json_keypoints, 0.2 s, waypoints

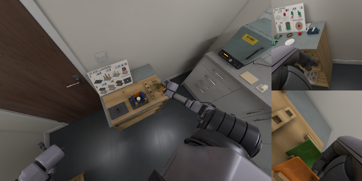R 326 -627 959, -10 -27 -96, 94 -35 0, 5, tips 15 36 124, 21 56 126, 5 56 125, -11 40 66, -27 38 59. L 479 360 1159, 34 0 -94, 19 -98 7, 96, tips 15 12 123, 26 -105 124, 5 -106 125, -16 -106 122, -40 -102 103. Base. Camera 204 -46 1822, 32 -34 -88, -73 -69 0
{"right": {"points": [338.5, -594.7, 1073.9, 314.4, -622.8, 959.1, 337.7, -631.4, 959.0], "thumb": [15.0, 35.9, 124.3], "index": [21.2, 55.5, 125.7], "middle": [5.0, 56.1, 125.4], "ring": [-11.3, 40.3, 65.9], "little": [-27.1, 37.6, 59.1]}, "left": {"points": [438.4, 359.3, 1272.2, 490.6, 303.0, 1163.2, 468.0, 416.5, 1155.5], "thumb": [15.0, 12.0, 123.1], "index": [25.9, -105.4, 124.4], "middle": [5.0, -106.2, 125.3], "ring": [-16.1, -106.4, 121.7], "little": [-39.7, -102.0, 103.2]}, "base": [0.0, 0.0, 0.000]}

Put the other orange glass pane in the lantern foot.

{"right": {"points": [338.7, -594.7, 1074.3, 316.9, -623.8, 959.5, 335.7, -630.8, 959.4], "thumb": [15.0, 39.9, 124.3], "index": [20.2, 50.4, 125.7], "middle": [5.0, 51.2, 125.4], "ring": [-11.5, 40.3, 65.2], "little": [-27.1, 37.7, 59.0]}, "left": {"points": [438.3, 359.2, 1272.1, 490.5, 302.8, 1163.2, 467.9, 416.3, 1155.4]}, "base": [0.1, 0.0, 0.000]}
